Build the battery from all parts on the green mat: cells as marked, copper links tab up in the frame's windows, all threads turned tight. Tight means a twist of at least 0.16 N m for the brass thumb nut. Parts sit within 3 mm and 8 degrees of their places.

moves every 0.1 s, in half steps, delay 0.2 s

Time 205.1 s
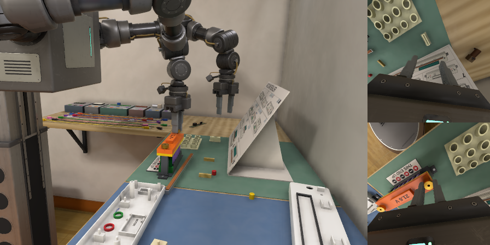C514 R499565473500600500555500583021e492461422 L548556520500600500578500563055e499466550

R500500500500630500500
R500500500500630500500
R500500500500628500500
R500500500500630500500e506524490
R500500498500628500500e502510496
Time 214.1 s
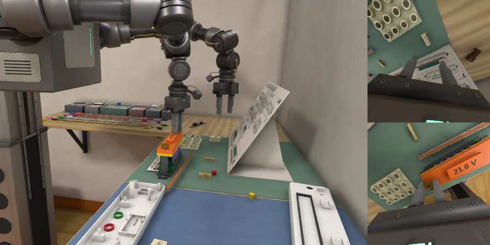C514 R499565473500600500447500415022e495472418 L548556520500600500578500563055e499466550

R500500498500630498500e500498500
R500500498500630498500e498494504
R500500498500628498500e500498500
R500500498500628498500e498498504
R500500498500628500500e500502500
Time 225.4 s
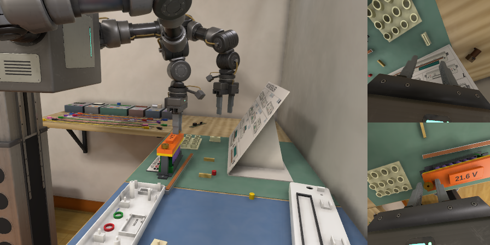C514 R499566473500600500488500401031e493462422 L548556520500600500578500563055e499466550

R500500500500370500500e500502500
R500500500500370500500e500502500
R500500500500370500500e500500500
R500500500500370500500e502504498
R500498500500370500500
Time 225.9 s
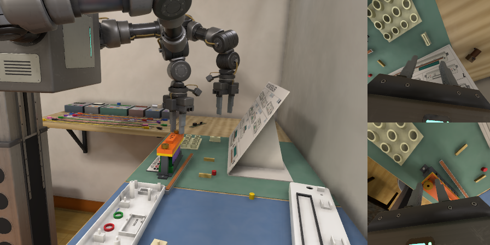C514 R499566473500600500586500450031e493462422 L548556520500600500578500563055e499466550

R498500500500370500500e500500500
R500498500500370500500e500500500
R498500500500368500500e502506498
R500500500500368500500e500500500
R500500498500378500500e500500500
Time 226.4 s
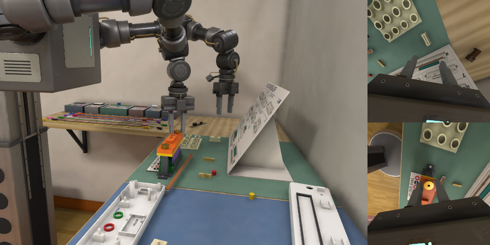C514 R499566473500600500591500541031e493462422 L548556520500600500578500563055e499466550

R500500500500398500500
R500498500500426500500
R498500500500454500500
R500500498500478500483
R500500500
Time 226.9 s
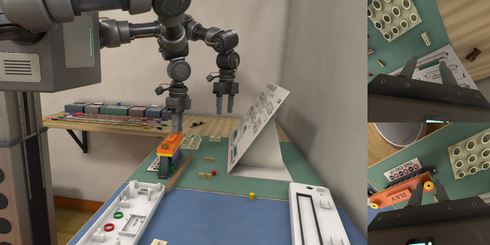C514 R499566473500600500531500595031e492461422 L548556520500600500578500563055e499466550

hold
hold
R500500498500516500500
R500500498500542500500
R500500498500574500490
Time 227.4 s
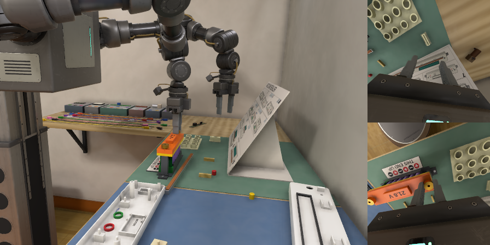C514 R499566473500600500525500597022e492460423 L548556520500600500578500563055e499466550

R500500498500604500500
R500500498500620500500
R500500498500628500500
R500500498500628500500
R500500498500628500500
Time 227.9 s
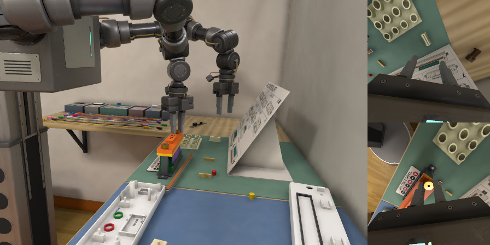C514 R499566473500600500588500547022e494467420 L548556520500600500578500563055e499466550

R500500498500628500500
R500500498500628500500
R500500498500630500500e502508496
R500500498500628500500
R500500498500628500500e500494500
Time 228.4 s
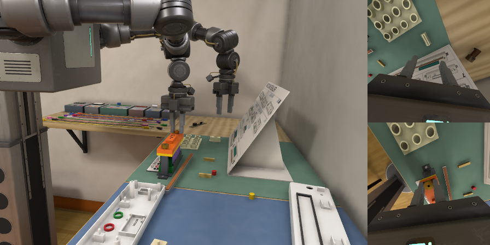C514 R499566473500600500585500447022e495474417 L548556520500600500578500563055e499466550

R500500498500630500500e500500500
R500500498500620500500e498490504
R500500498500602500500
R500500498500574500500
R500500498500542500500
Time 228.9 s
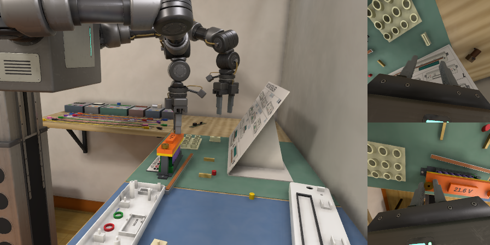C514 R499566473500600500506500400022e495473418 L548556520500600500578500563055e499466550

hold
hold
hold
R500500498500522500500e498494504
R500500498500544500500e496484508
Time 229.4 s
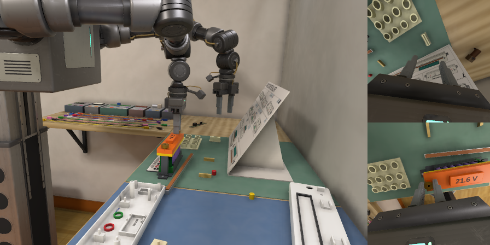C514 R499566473500600500488500401021e496474417 L548556520500600500578500563055e499466550

R500500498500558500500
R500500498500562500500
R500500498500564500500
R500500498500566500500e500502500
R500500498500568500500e498490504
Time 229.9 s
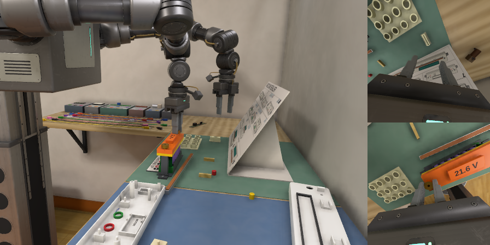C514 R499566473500600500456500410021e495473417 L548556520500600500578500563055e499466550

R500500498498564500500
R500500498498546500500
R500500498500526500500
hold
hold
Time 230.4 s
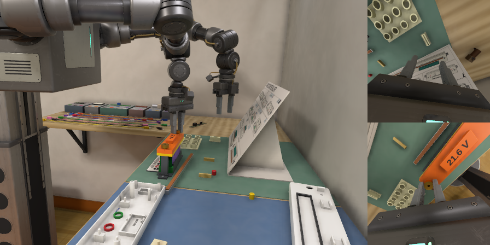C514 R499566473500600500424500435021e495473418 L548556520500600500578500563055e499466550

R500500498500508500510
hold
hold
hold
R500496500
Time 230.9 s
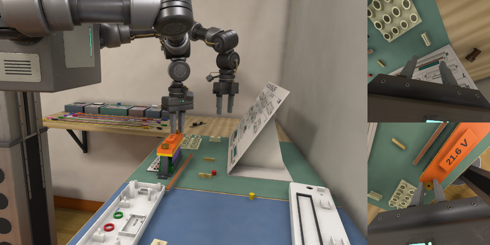C514 R499566473500600500422500437031e495473417 L548556520500600500578500563055e499466550

R500484502
R498466500
R494438498500496500500e492436498
R490418492500490500500e488414492
R477406483500480500500e487410478
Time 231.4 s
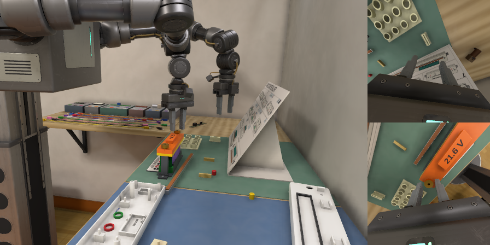C514 R499560473500600500422500438031e495468416 L548556520500600500578500563055e499466550

R465412471500472500540e489426466
R461426468500466500540
R465446469500468500540
R471464477498474502540
R481476485498482502538
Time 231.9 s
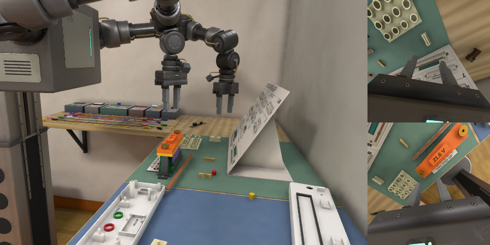C514 R493543468501600500435501424044e493453411 L548556520500600500578500563055e499466550

R490488492
hold
hold
hold
hold
hold
